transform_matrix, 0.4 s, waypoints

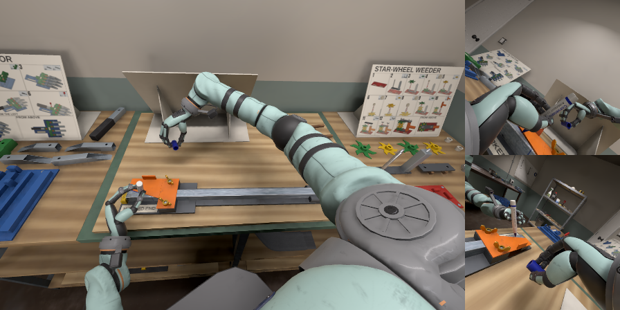R 558 -139 118, -20 26 -95, 20 96 22, 15, tips 13 24 105, 17 52 106, 4 52 105. L 449 5 109, 37 -92 14, -87 -39 -29, 10, tips 11 -27 104, 18 -48 105, 3 -50 105. Base. Head -33 44. Camera 114 -46 550, 53 -40 -75, -55 -84 6
right matrix: -0.960 0.195 -0.202 0.558 0.141 0.957 0.255 -0.139 0.243 0.217 -0.946 0.118; gripper: 0.015; thumb: 0.013 0.024 0.105; index: 0.017 0.052 0.106; middle: 0.004 0.052 0.105
left matrix: -0.327 -0.871 0.368 0.449 0.018 -0.395 -0.919 0.005 0.945 -0.294 0.145 0.109; gripper: 0.010; thumb: 0.011 -0.027 0.104; index: 0.018 -0.048 0.105; middle: 0.003 -0.050 0.105
base: 0.000 0.000 0.000
head: -0.581 0.761

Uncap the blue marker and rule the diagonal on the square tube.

right matrix: -0.960 0.195 -0.202 0.558 0.141 0.956 0.256 -0.139 0.243 0.217 -0.945 0.118; gripper: 0.000; thumb: 0.014 0.040 0.101; index: 0.017 0.042 0.102; middle: 0.004 0.048 0.104
left matrix: -0.325 -0.872 0.367 0.439 0.020 -0.394 -0.919 -0.004 0.945 -0.292 0.145 0.109; gripper: 0.000; thumb: 0.015 -0.040 0.100; index: 0.017 -0.042 0.102; middle: 0.004 -0.043 0.102
head: -0.579 0.760
